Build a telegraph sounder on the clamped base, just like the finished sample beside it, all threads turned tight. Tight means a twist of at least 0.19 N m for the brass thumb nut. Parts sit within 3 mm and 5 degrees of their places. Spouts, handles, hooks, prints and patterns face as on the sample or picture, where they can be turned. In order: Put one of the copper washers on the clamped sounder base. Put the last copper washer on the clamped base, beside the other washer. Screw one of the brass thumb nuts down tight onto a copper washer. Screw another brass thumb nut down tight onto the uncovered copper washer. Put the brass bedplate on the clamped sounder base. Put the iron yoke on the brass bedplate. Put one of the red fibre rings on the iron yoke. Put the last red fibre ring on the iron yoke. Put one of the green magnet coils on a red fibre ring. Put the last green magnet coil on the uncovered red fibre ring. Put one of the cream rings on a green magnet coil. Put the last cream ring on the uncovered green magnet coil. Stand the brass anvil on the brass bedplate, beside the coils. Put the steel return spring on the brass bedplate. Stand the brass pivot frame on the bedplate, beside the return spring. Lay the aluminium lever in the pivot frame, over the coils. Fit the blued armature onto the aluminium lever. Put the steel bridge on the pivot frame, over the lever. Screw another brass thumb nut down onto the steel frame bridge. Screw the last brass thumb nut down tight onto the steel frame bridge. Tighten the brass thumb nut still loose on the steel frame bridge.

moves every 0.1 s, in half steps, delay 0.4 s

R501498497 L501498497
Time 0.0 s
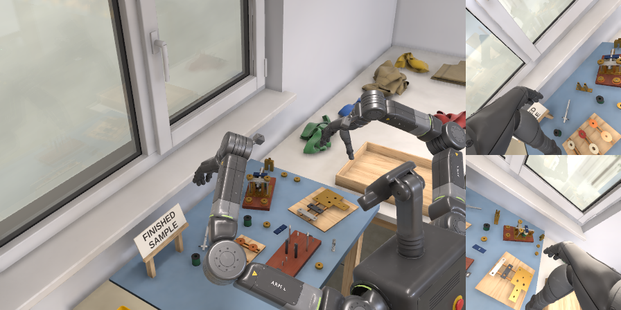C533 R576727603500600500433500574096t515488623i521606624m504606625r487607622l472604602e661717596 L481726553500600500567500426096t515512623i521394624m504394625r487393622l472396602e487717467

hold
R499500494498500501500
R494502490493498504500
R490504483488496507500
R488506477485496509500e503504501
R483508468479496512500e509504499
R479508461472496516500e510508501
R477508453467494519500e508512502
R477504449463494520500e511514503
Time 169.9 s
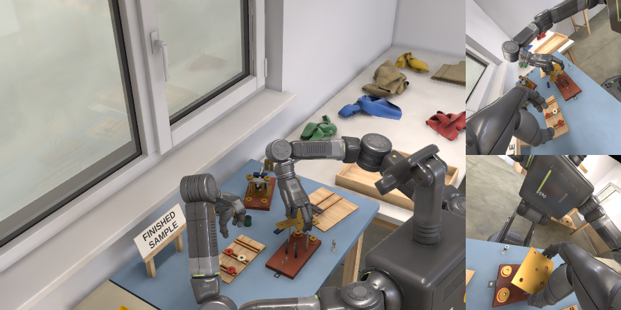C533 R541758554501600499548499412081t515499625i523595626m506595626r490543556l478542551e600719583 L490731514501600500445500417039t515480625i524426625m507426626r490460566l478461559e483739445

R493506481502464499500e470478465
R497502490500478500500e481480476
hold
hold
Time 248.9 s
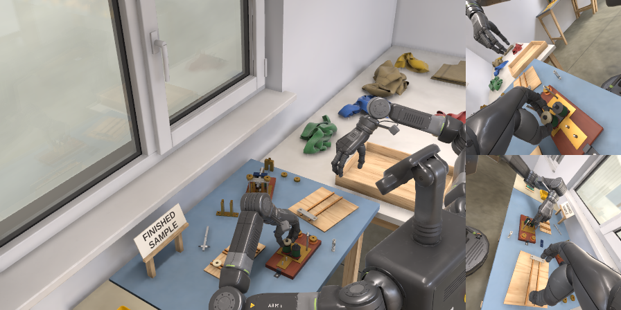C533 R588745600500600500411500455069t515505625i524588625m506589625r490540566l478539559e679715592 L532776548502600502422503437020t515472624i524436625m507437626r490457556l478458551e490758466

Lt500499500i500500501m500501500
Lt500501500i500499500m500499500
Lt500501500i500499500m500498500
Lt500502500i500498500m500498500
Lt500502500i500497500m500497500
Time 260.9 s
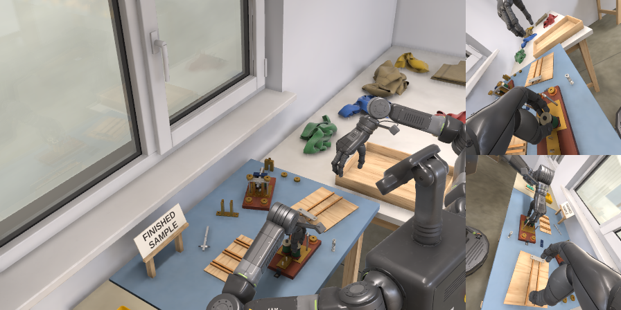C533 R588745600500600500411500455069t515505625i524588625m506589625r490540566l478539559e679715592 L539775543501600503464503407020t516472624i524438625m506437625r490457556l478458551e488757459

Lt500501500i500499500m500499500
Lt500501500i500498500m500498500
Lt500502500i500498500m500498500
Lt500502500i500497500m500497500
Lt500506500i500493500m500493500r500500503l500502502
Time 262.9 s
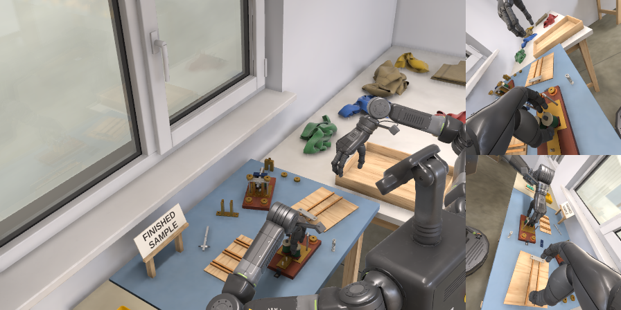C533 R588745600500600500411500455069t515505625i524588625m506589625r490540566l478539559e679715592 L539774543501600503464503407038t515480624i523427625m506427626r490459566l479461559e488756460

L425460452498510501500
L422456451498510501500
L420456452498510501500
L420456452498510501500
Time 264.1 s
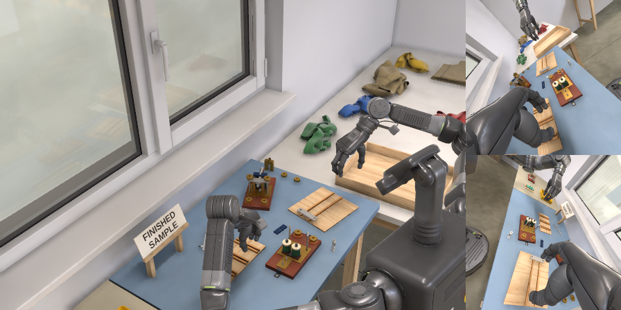C533 R588745600500600500411500455069t515505625i524588625m506589625r490540566l478539559e679715592 L499749519501600501448501414038t515480624i523427625m506427626r490459566l479461559e484743435

hold
hold
L502498499
hold
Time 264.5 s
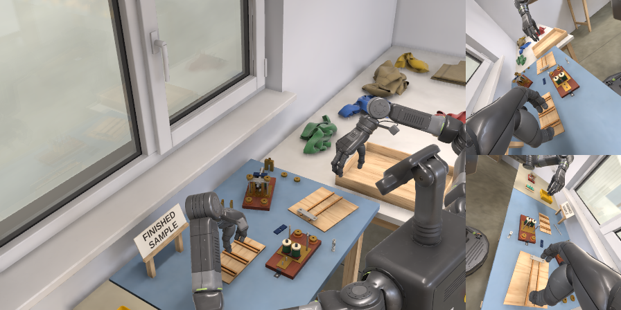C533 R588745600500600500411500455069t515505625i524588625m506589625r490540566l478539559e679715592 L491745514500600500446500416038t515480624i523427625m506427626r490459566l479461559e484741434

hold
hold
L502498499
L503498501
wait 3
B502497504
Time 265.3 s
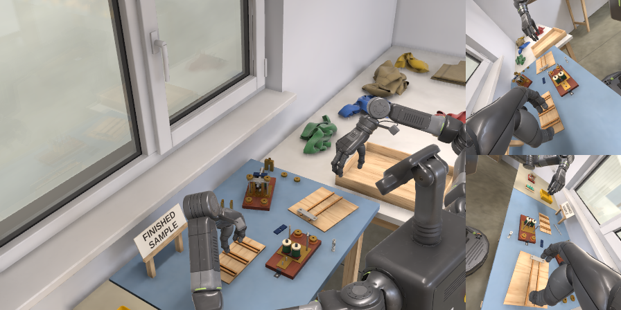C533 R588745600500600500411500455069t515505625i524588625m506589625r490540566l478539559e679715592 L491745514500600500445500416038t515480624i523427625m506427626r490459566l479461559e483741434

B508489515
B518477531
L501498506500500500500 B527466546
L503500512 B534458556
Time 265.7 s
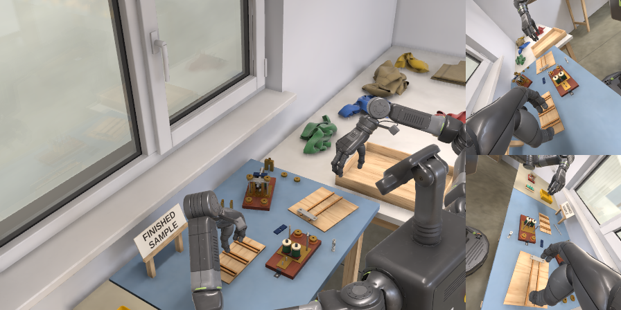C533 R587745600500600500411500455069t515505625i524588625m506589625r490540566l478539559e679715592 L491745514500600500445500416038t515480624i523427625m506427626r490459566l479461559e484741434

B537454562
B538454562
B534458558
B529465549
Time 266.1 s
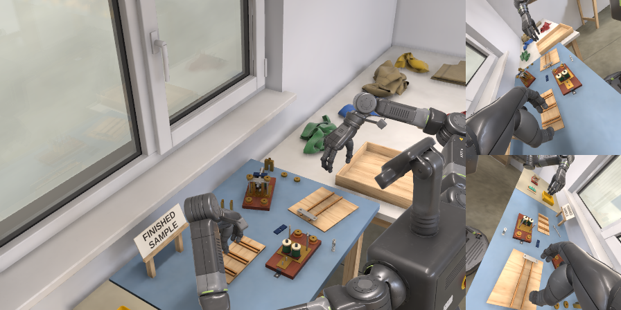C533 R575745612499600500417500444069t515505625i524588625m506589625r490540566l478539559e667715615 L489745515500600500456500410038t515480624i523427625m506427626r490459566l479461559e492741435

B521474536
B511486520
hold
hold
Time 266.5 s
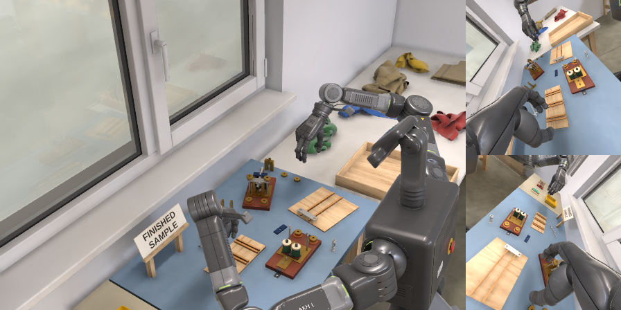C533 R552745629500600500428500430069t515505625i524588625m506589625r490540566l478539559e644715645 L486745517500600500473500404038t515480624i523427625m506427626r490459566l479461559e503741437

hold
hold
hold
hold
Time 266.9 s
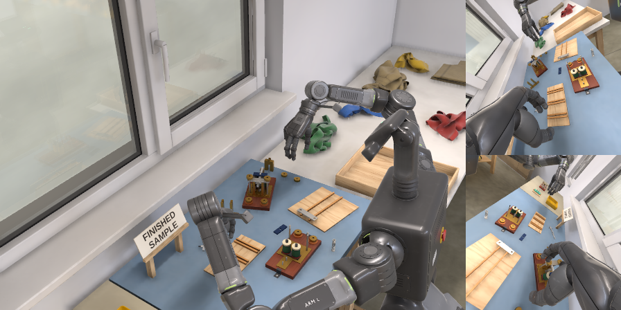C533 R550745629500600500430500429069t515505625i524588625m506589625r490540566l478539559e639715651 L486745516500600500475500403038t515480624i523427625m506427626r490459566l479461559e505741437

hold
hold
hold
hold
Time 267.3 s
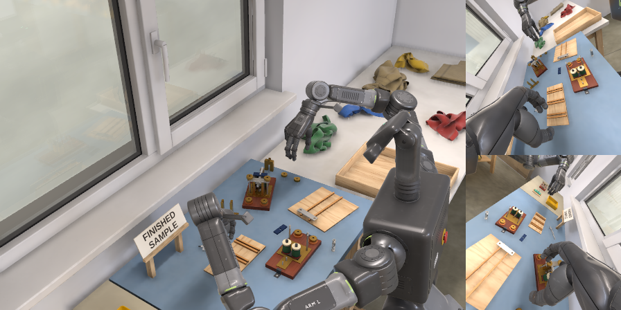C533 R549745629500600500430500429069t515505625i524588625m506589625r490540566l478539559e639715651 L486745516500600500475500403038t515480624i523427625m506427626r490459566l479461559e505741438

R497504507501498502500t500501500i500497500m500497500
R491510517501496502500t500507500i500491500m500492500
R483518531505492504500t500510500i500487500m500488500
R475528545506488506500t500510500i500488500m500488500
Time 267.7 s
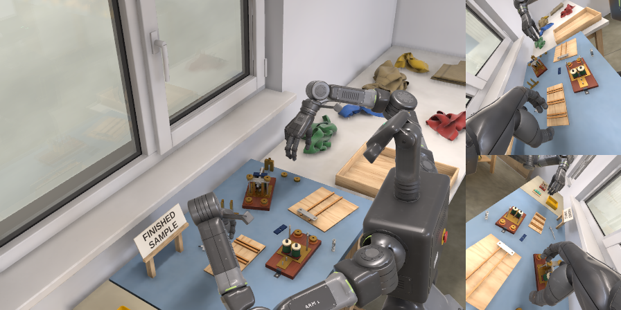C533 R550745629500600500430500429069t515505625i524588625m506589625r490540566l478539559e639715651 L486745516500600500475500403038t515480624i523427625m506427626r490459566l479461559e505741438

R467540562508484509500t500510500i500488500m500488500
R460548573509480511500t500509500i500495500m500490500
R455552580510480513500t500510500i500495500m500495500e450512502
R456552582510480513500t500501500i500498500
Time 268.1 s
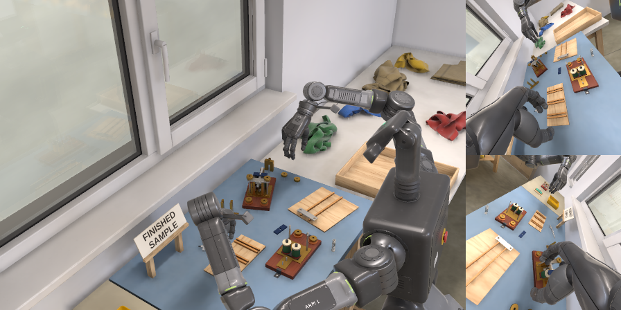C533 R546749635497600502434500425048t515514625i524576625m506577625r490540566l478539559e636717651 L486745516500600500475500403038t515480624i523427625m506427626r490459566l479461559e505741438

R456552582510478513500t500505499i500494500m500496499r500500499l501500499
R456550579508478514500i500498500m500498500r500500501l501500500
R462544569507482512500t500507499m500498500r500500499
R470534555506486510500t500501500m500501500r500500501l500500501
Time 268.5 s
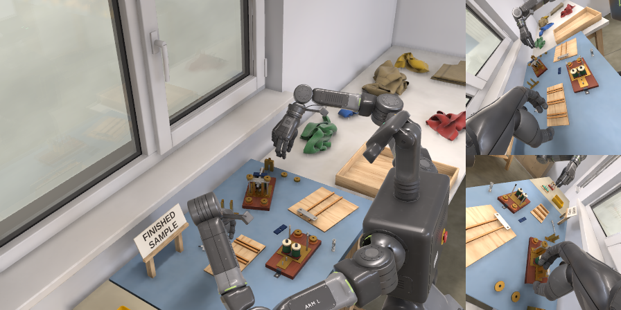C533 R536760652488599507445500416030t515523625i524568625m506568625r490540566l478539559e626720651 L486745516500600500475500403038t515480624i523427625m506427626r490459566l479461559e505741438

R480522537507490508500
R488512523505494504500
hold
R501498502501500502500
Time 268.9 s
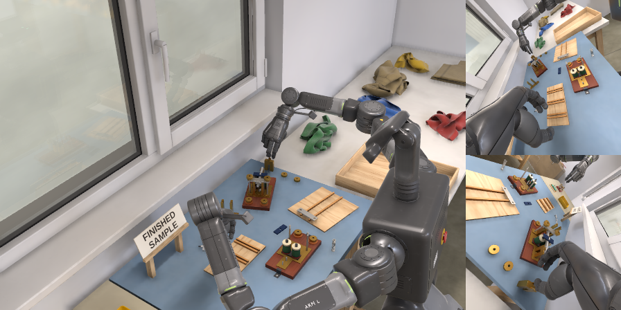C533 R527770668478597509458499409023t515528624i524566625m506566625r490540566l479539559e612725650 L486745516500600500475500403038t515480624i523427625m506427626r490459566l479461559e505741438

R502498499
hold
hold
hold
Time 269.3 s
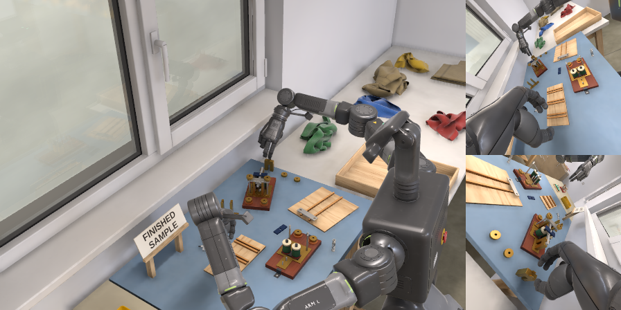C533 R526771670477597510460500408024t515527624i524566625m506567625r490540566l479539560e608726649 L486745516500600500475500403038t515480624i523427625m506427626r490459566l479461559e505741438

hold
R502502499
R502510499
R500524500
R500532500e495508499
R501532497
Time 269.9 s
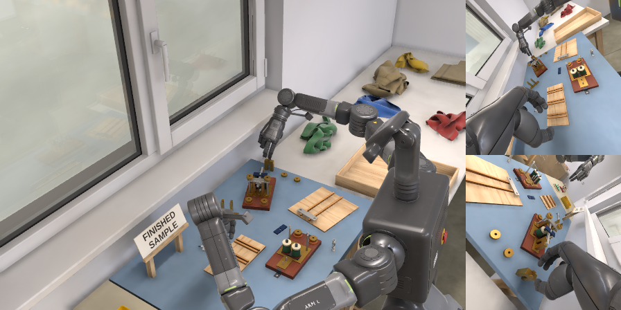C533 R525772670476597510460500409024t515527624i524566625m506567625r490540566l479539560e608727649 L486745516500600500475500403038t515480624i523427625m506427626r490459566l479461559e505741438

R501526497
R503522498
R502514499
hold
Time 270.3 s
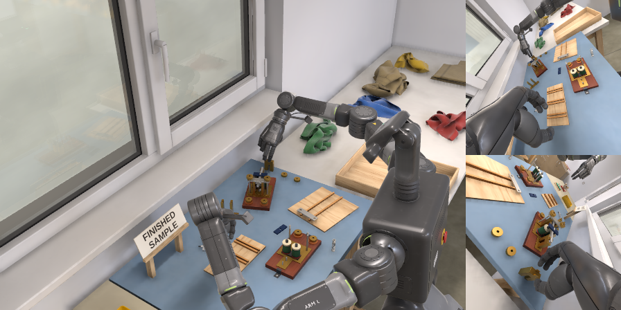C533 R525777671476597510460500409024t515527624i524566625m506567625r490540566l479539560e608728649 L486745516500600500475500403038t515480624i523427625m506427626r490459566l479461559e505741438

R502500499
hold
Rt500504500i500495500m500496500
hold
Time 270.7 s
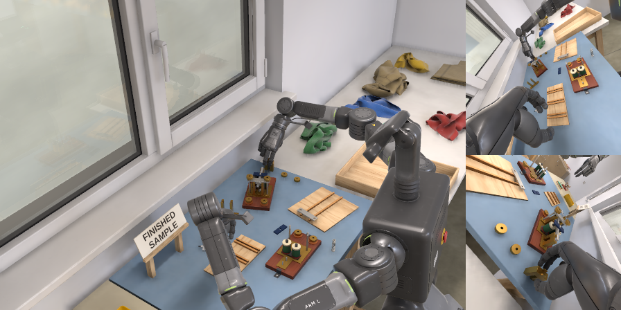C533 R525782670476597510460500409024t515527624i524566625m506567625r490540566l479539560e608730649 L486745516500600500475500403038t515480624i523427625m506427626r490459566l479461559e505741438

Rt500504500i500495500m500495500
Rt500504500i500495500m500495500
Ri500495500m500495500
Rt500503500i500499500m500495500
Rt500501500i500498500m500499500
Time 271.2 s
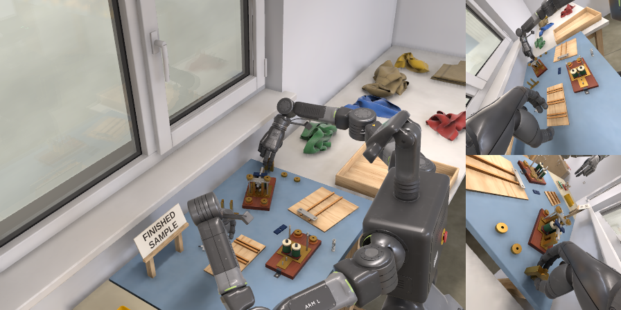C533 R525782670476597510460500409017t515530624i524562625m506563625r490540566l479539560e608730649 L486745516500600500475500403038t515480624i523427625m506427626r490459566l479461559e505741438

Rt501509497i499495498m500497498r500500498l500500499
Rt502516494i498491496m499494496r500500497l501500497
Rt502521492i498489495m499491495r500500497
Ri498489496r500500497l501501497
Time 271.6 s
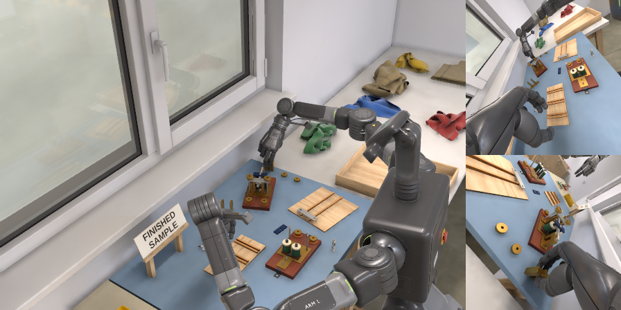C533 R525782670476597510460500409012t515532625i524559626m506558626r490540566l479539560e608730649 L486745516500600500475500403038t515480624i523427625m506427626r490459566l479461559e505741438

Rt502519493r500500497
Rr500500497l500500498
Rr500500497l500500498
hold
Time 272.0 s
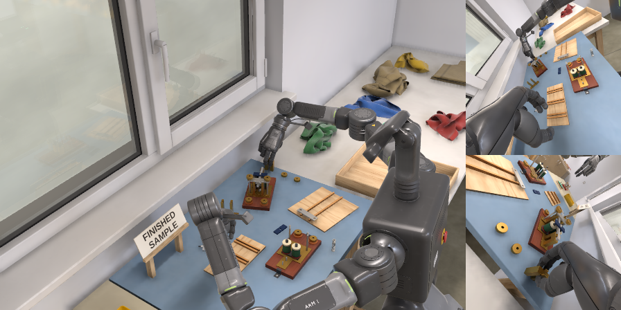C533 R525782670476597510460500409009t515534624i524558625m506558625r490540563l479539557e608730649 L486745516500600500475500403038t515480624i523427625m506427626r490459566l479461559e505741438

R502492499r500501497l500501498
R502484499
R501470497
R501454497r500501498l500501499
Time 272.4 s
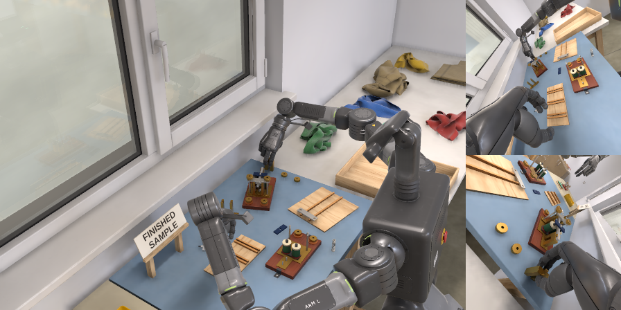C533 R525782670476597510460500409009t515534624i524558625m506558625r490540560l479540554e608730649 L486745516500600500475500403038t515480624i523427625m506427626r490459566l479461559e505741438

R501434497
R502412499
R503400489500498500500r499501499l500501499e491456493
R504394475500492500500e492448491
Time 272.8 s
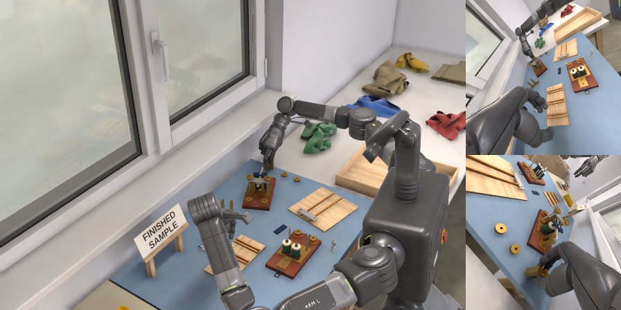C533 R525778670476597510460500409009t515534624i524558625m506558625r490541557l479540552e608728649 L486745516500600500475500403038t515480624i523427625m506427626r490459566l479461559e505741438

R503416447502484499500
R503450415500476500500
R506482392499470498500
R508494388499466498500e515494502
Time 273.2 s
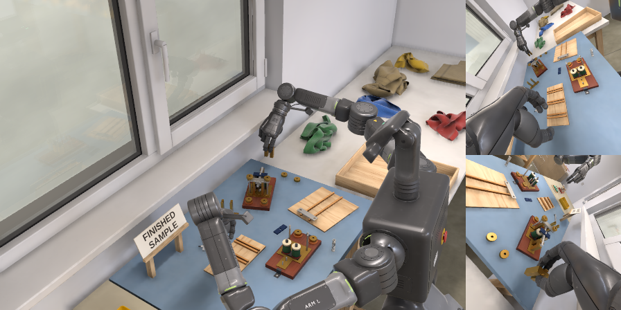C533 R525758668476597510462500408009t515534624i524558625m506558625r490542556l478542551e607720648 L486745516500600500475500403038t515480624i523427625m506427626r490459566l479461559e505741438

R505498388500466500500
R504498386498466501500
R506496385498466501500
R506498385500466500500e483498494
